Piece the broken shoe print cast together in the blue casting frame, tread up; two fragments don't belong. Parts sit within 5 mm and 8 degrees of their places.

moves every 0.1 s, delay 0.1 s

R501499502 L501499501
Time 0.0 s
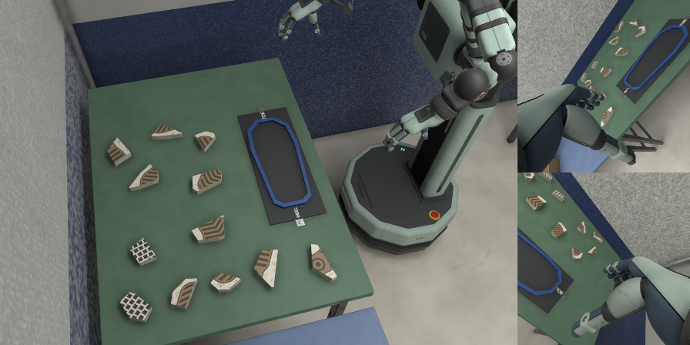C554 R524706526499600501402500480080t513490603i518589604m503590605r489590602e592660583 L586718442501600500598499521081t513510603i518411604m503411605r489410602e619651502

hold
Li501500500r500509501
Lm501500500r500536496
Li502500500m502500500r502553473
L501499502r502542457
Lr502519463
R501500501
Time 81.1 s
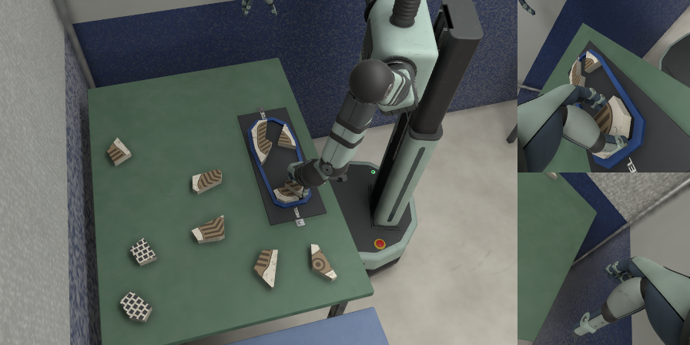C554 R496737592500600501400500506080t513490603i518589604m503590605r489590602e568668634 L526778447499600495530495405051t513493605i520430605m505429605r491464546e554666435

L501506499
L501504500
L502504500
Lt500479497m500509498
hold
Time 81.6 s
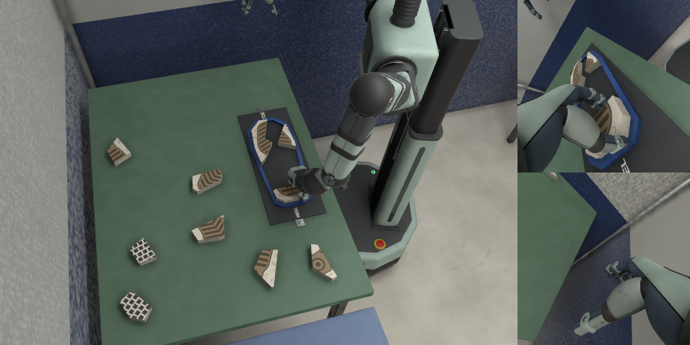C554 R496737592500600500400500506080t513490603i518589604m503590605r489590602e568667634 L526781447498600500530500405051t513493605i520430605m505429605r491464546e554670431

hold
L501497500501500500500
L501491500
L501487500
L502486500e501491509
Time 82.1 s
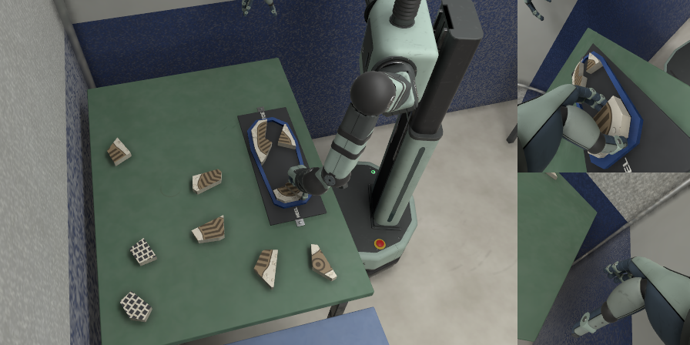C554 R496737592500600501400500506080t513490603i518589604m503590605r489590602e568668634 L526779447498600501530501405051t512493604i520430605m505429605r491464546e555669431

L501491501
L501497501
hold
L501499500t502479498
hold
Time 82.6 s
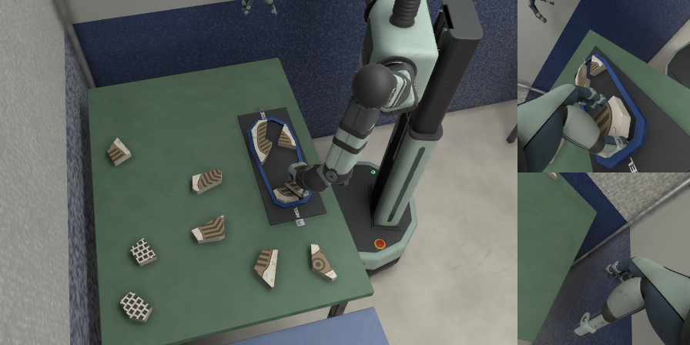C554 R496737592500600501400500506080t513490603i518589604m503590605r489590602e568667634 L526776447498600501530501405051t512493604i520430605m506429605r491464546e555666433

L501497500502499498500
L500496500503499496500
L499497500504498496500
L499499500505498496500
L500500500505499495500
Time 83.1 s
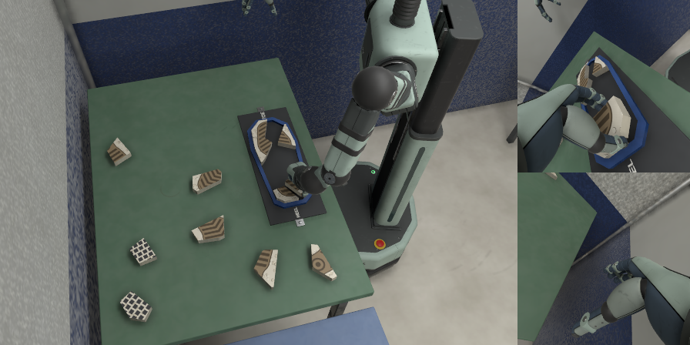C554 R496737592500600501400500506080t513490603i518589604m503590605r489590602e568668634 L526775447503600505532504405051t512493604i520430605m506429605r491464546e555667432

L501500500504500495500
L501502501
L501504501
L501504501
L501502500501500500500
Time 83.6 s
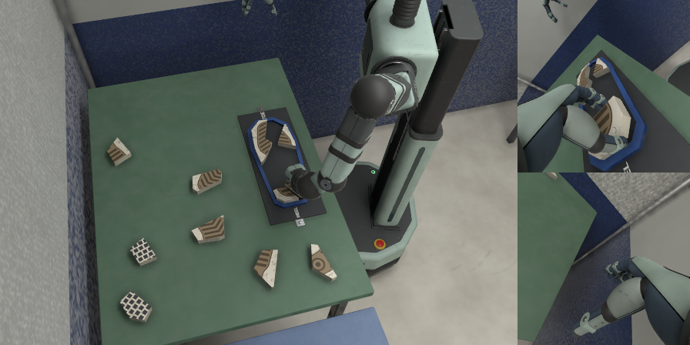C554 R496737592500600501400500506080t513490603i518589604m503590605r489590602e568668634 L526777447509599510533507406051t512493604i520430605m506429605r491464546e555670430

hold
L500499499t503479498
L499499499
hold
L499499500
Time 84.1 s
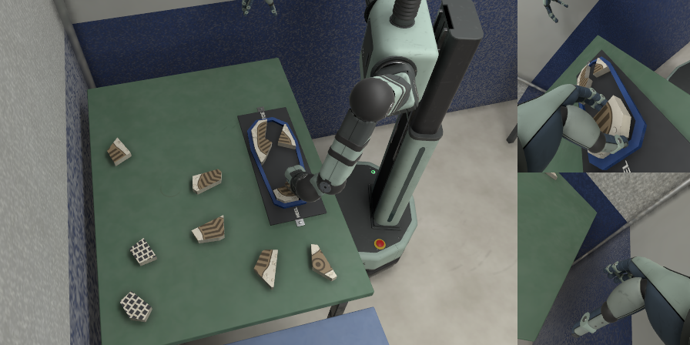C554 R496737592500600501400500506080t513490603i518589604m503590605r489590602e568668634 L525777447509599511533508406051t513493605i520430605m506429605r491464546e554671429

L500499500
L501499500
L502498501
hold
L502498501
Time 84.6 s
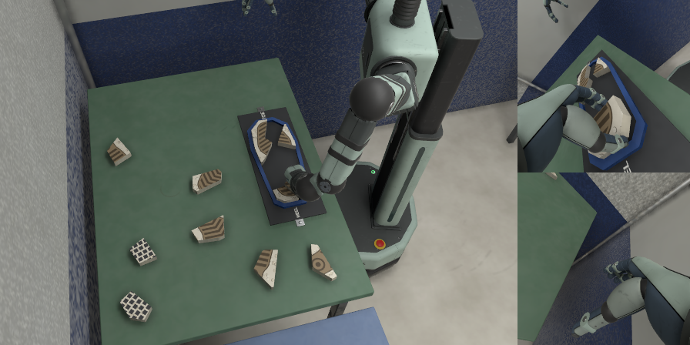C554 R496737592500600501400500506080t513490603i518589604m503590605r489590602e568668634 L525777447509599511533508406051t513493605i520430605m506429605r491464546e554671429

hold
hold
L501497501496500504500
L502495501493500507500
L504495503493500508500
L505497504494500507500
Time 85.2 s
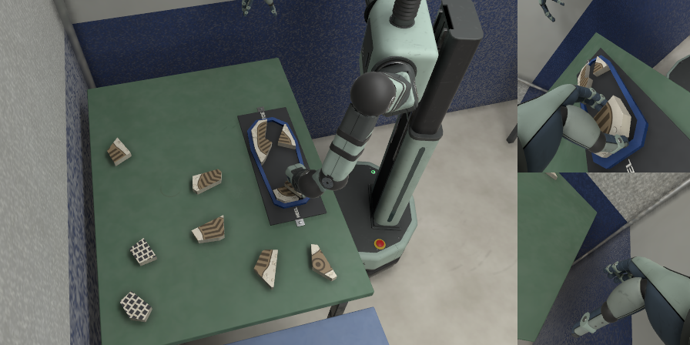C554 R496737592500600501400500506080t513490603i518589604m503590605r489590602e568667634 L525776446504600506533504406051t514493605i520430605m506429605r491464546e555668431

L504499503
Lt500479497
hold
hold
hold
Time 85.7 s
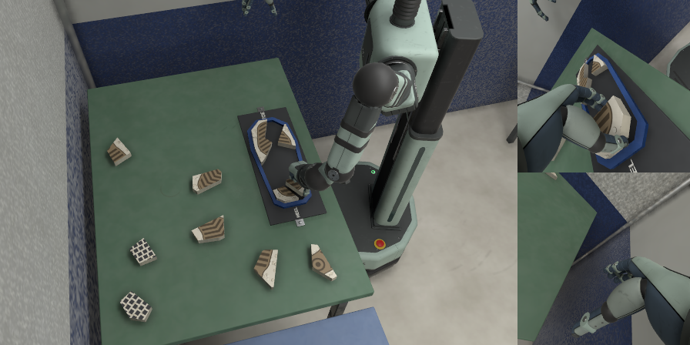C554 R496737592500600501400500506080t513490603i518589604m503590605r489590602e568668634 L526775447498600501532501405051t513493605i520430605m506429605r491464546e556666434

hold
L503498501499501504500e497498504
L505498501497501508500e495497507
L506499501497501509500e495498506
L506500501498501508500e496500503
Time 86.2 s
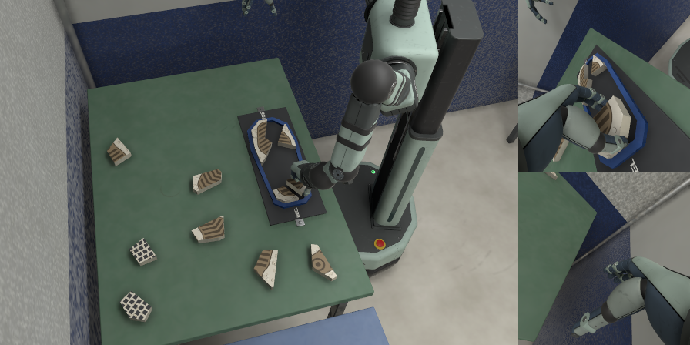C554 R496737592500600501400500506080t513490603i518589604m503590605r489590602e568667634 L527775448491600498531501405051t513493604i520430605m506429605r491464546e555665435

L504502500499501505500e494503502
L502504500e492505501
Le493504500
L500501501
L500500501
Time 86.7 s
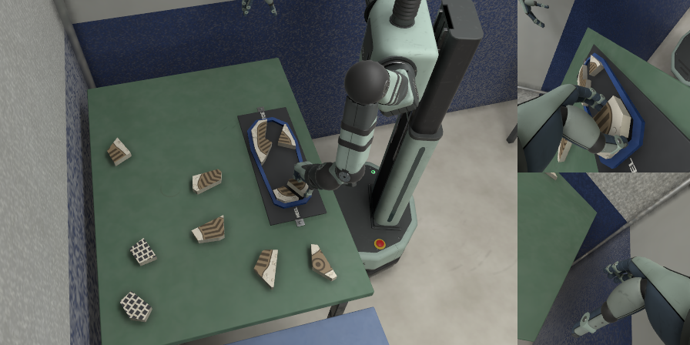C554 R496737592500600501400500506080t513490603i518589604m503590605r489590602e568667634 L528777448485599497530502405051t513493604i520430605m506429605r491464546e552666436

L500500502
L499499502
L499499502
L499501501500500497500
L498503500501499493500
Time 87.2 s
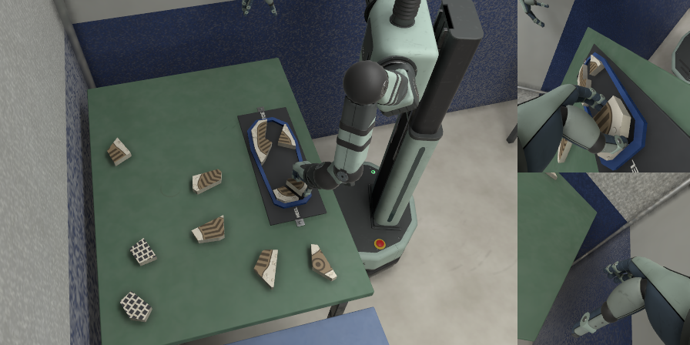C554 R496737592500600501400500506080t513490603i518589604m503590605r489590602e568667634 L527777448485599498530502405051t513493604i520430605m506429605r491464546e551667436

L498505499502499492500
L498506498502500493500
L500506498501500495500
L501506499501500497500
L501504499
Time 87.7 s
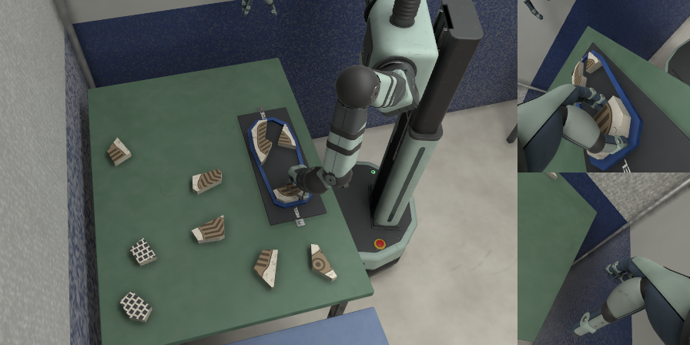C554 R496737592500600501400500506080t513490603i518589604m503590605r489590602e568667634 L526780447497600500531501405051t513493604i520430605m506429605r491464546e548669436

L501503499
Lt502479498
L502503499
hold
hold
L501497499
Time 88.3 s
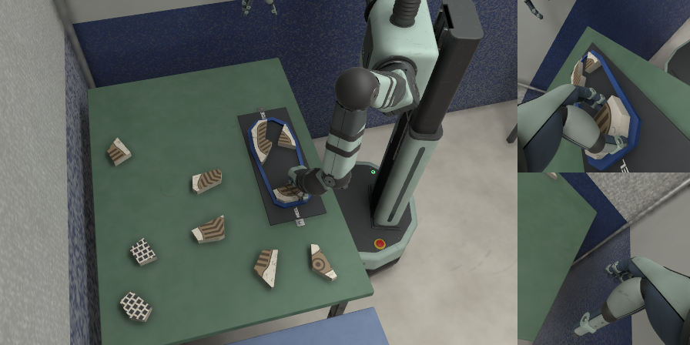C554 R496737592500600500400500506080t513490603i518589604m503590605r489590602e568667634 L526781447498600500531501405051t512493604i520430605m505429605r491464546e547671435

L501491499
L501487500500500500500
L502486501
L502491501
hold
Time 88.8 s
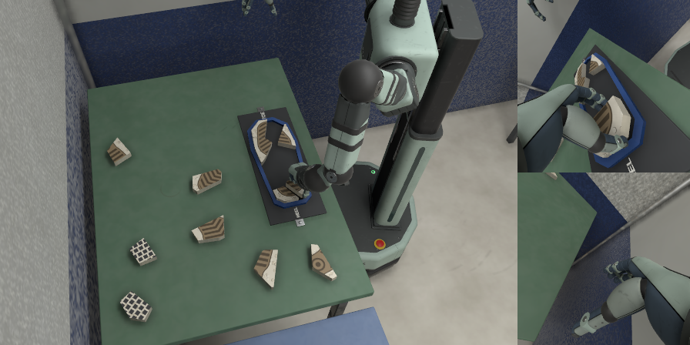C554 R496737592500600501400500506080t513490603i518589604m503590605r489590602e568667634 L526776447498600500531501405051t513493605i520430605m505429605r491464546e549667438

hold
hold
L501498500503500501500
L501496500505500502500
L501497499506500502500
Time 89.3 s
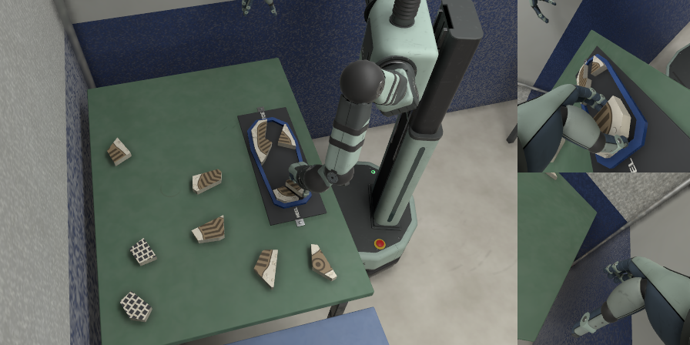C554 R496737592500600501400500506080t513490603i518589604m503590605r489590602e568667634 L526776447497600503531504405051t513493605i520430605m505429605r491464546e550667437

L501499499506500502500
L501499500507500502500
L501500500506500502500
L501502500504500501500
L501504500
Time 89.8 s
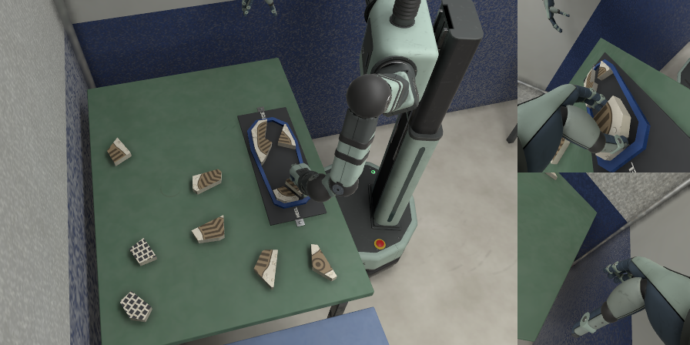C554 R496737592500600501400500506080t513490603i518589604m503590605r489590602e568667634 L526775447494599514531515406051t513493605i520430605m505429605r491464546e553671430

L501503501
L501502501
L502501500
L502500498
L502499498
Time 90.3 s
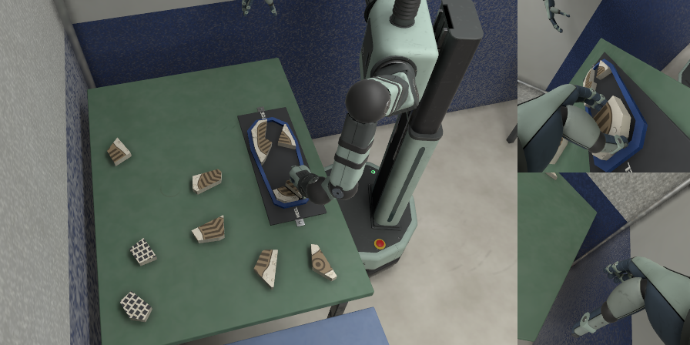C554 R496737592500600501400500506080t513490603i518589604m503590605r489590602e568667634 L526777447494599515531516406051t513493605i520430605m505429605r491464546e553673429

L501499498
L501499499
hold
L501498502
L501497503
L501497502
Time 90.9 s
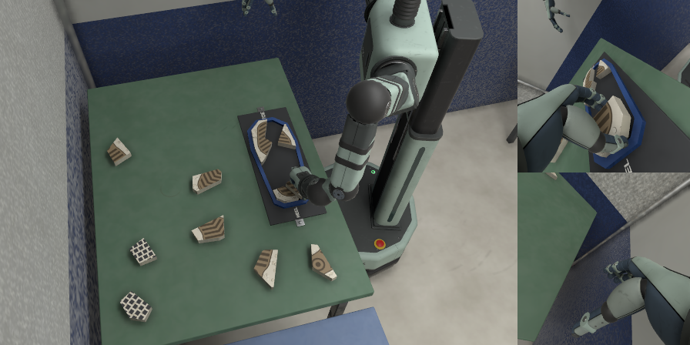C554 R496737592500600501400500506080t513490603i518589604m503590605r489590602e568667634 L526777446494599515531516406051t513493605i520430605m505429605r491464546e553673429

L501498501
hold
hold
L501497501495500500500
L500495502491500499500
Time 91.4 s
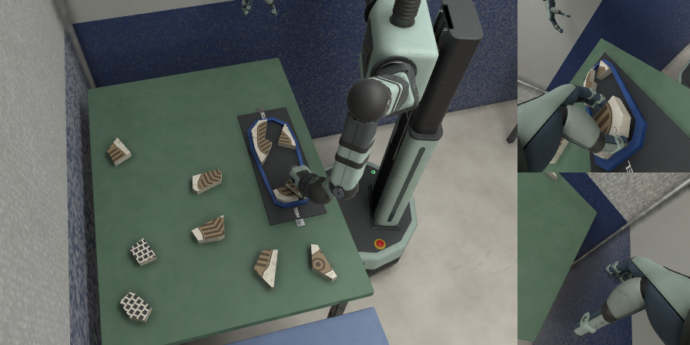C554 R496737592500600501400500506080t513490603i518589604m503590605r489590602e568667634 L526776446494599514531515406051t513493605i520430605m505429605r491464546e553672429

L500495505490500498500
L500498506491500498500
L501499504494500499500
L501500501
hold
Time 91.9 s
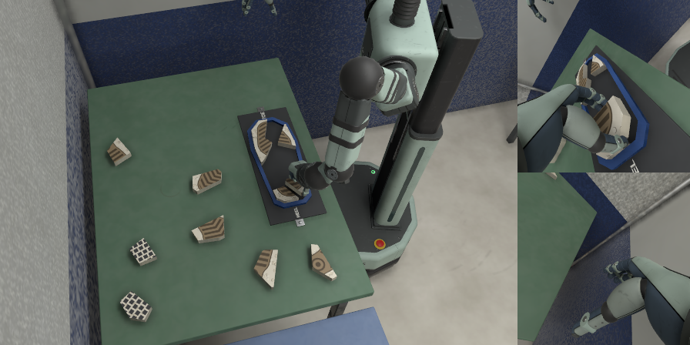C554 R496737592500600501400500506080t513490603i518589604m503590605r489590602e568667634 L526776448497600499531500405051t513493605i520430605m505429605r491464546e549666438

hold
hold
hold
L503498500503500503500
L505498500505500506500
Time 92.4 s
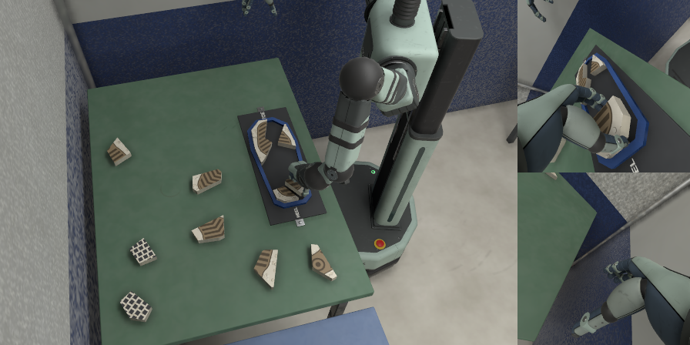C554 R496737592500600501400500506080t513490603i518589604m503590605r489590602e568667634 L526776448496600500531501405051t513493605i520430605m505429605r491464546e549666438

L506498499505500507500
L505500499505500507500
L503502500
L501504500
L501503501
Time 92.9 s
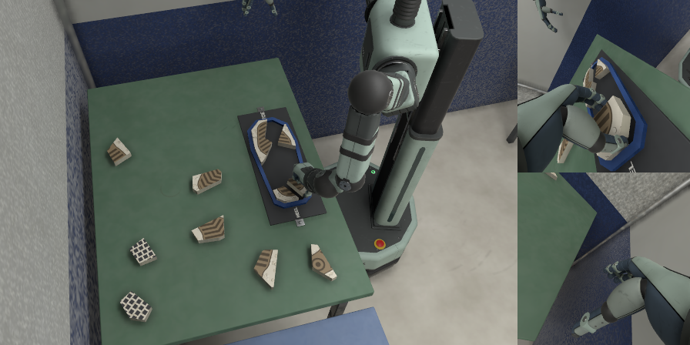C554 R496737592500600501400500506080t513490603i518589604m503590605r489590602e568667634 L527776447486599508530512405051t513493605i520430605m505429605r491464546e553669432

L501502500
L500500499
L499500499
L499501500498500498500
L499503501496500495500
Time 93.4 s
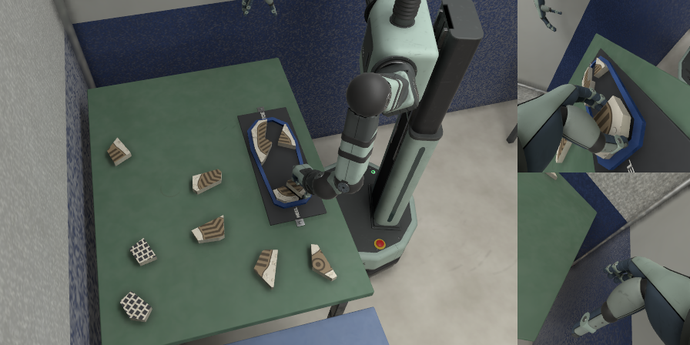C554 R496737592500600501400500506080t513490603i518589604m503590605r489590602e568667634 L527777447487599507530511405051t513493605i520430605m505429605r491464546e553670431

L498504503495500494500
L499505503495500494500
L500505502496500496500
L501505501498500498500
L501504500
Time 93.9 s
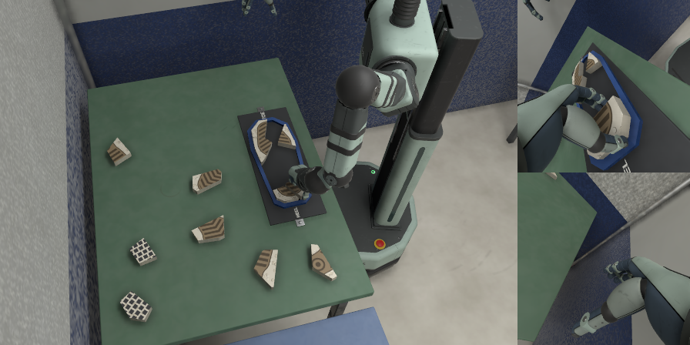C554 R496737592500600501400500506080t513490603i518589604m503590605r489590602e568667634 L526780448496600499531501405051t513493605i520430605m505429605r491464546e548669436

L501503499500500499500
hold
hold
hold
hold
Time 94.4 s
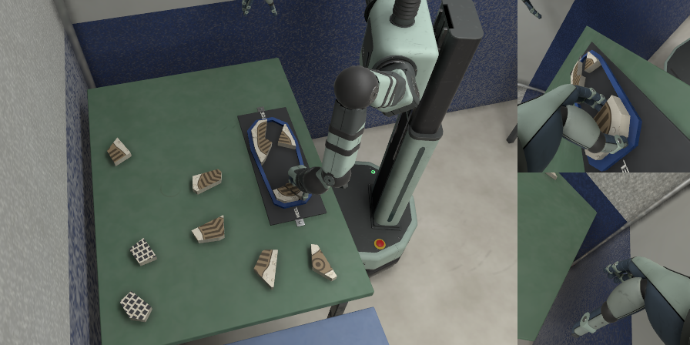C554 R496737592500600500400500506080t513490603i518589604m503590605r489590602e568667634 L526781448497600499531500405051t513493605i520430605m505429605r491464546e547670436

L501502500
L501502501
L501502502
L501502502
L501502502
